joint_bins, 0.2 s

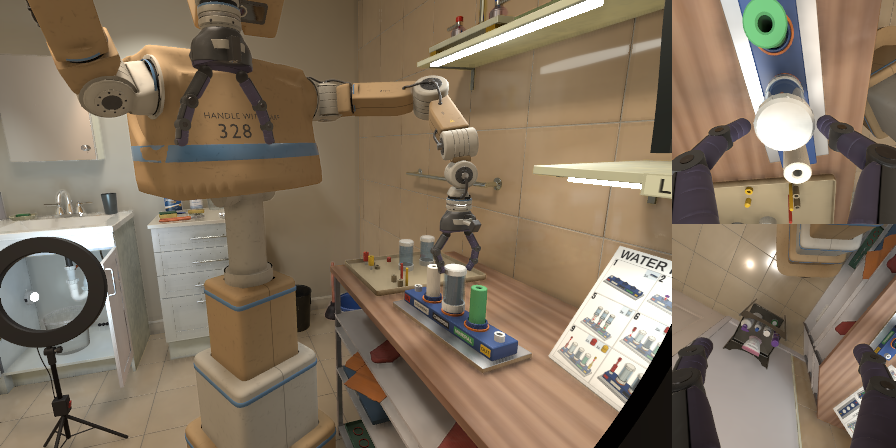R joints 134 27 -95 120 -83 42 94, 293 -187 1301, 0 0 -100, 0 100 0, 126, tips 0 -74 146, 0 74 147. L joints 94 36 -132 84 -51 7 -162, 412 352 972, 0 1 -100, -53 -85 0, 61, tips 0 39 146, 0 -39 146. Torso joints 687. Base. Camera 815 -481 1286, -69 69 -22, 71 70 -2

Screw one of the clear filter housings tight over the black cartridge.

128 128 128 128 128 128 128 255 128 128 128 128 128 128 124 134 142 129 117 122 186 126 128 128 128 128 128 128 128 128 128 128
